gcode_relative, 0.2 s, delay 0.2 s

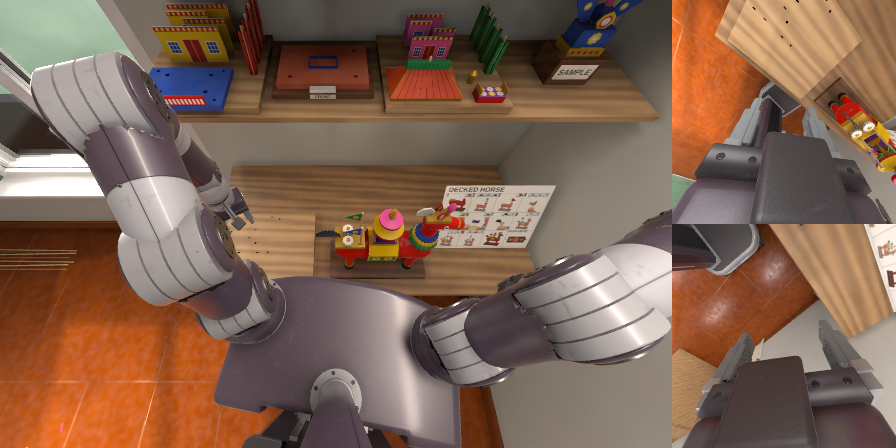R 217 -424 322, 2 -1 -100, 93 -36 2, 94. L 288 341 425, 1 0 -100, 64 -77 1, 60. Base. Camera 3 11 1075, 45 8 -89, 17 -99 0

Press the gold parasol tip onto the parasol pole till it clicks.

G4 P0
